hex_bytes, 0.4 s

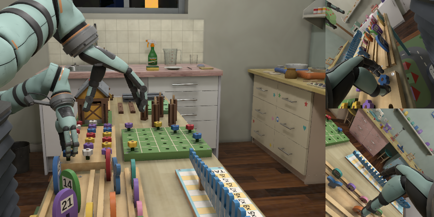R -90 136 624, 0 100 0, 99 0 15, 81, tips 13 -10 103, 18 89 104, 3 90 105. L -249 307 860, 0 100 -1, -58 0 82, 33, tips 13 -16 104, 20 -62 105, 5 -63 105. Base. Camera 334, 0 22 98, 100 0 0

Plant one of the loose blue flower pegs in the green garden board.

800800800800800800000800800800800800800800800800803801800800800800E918067A77EB7FC8307F18018257F3800800800
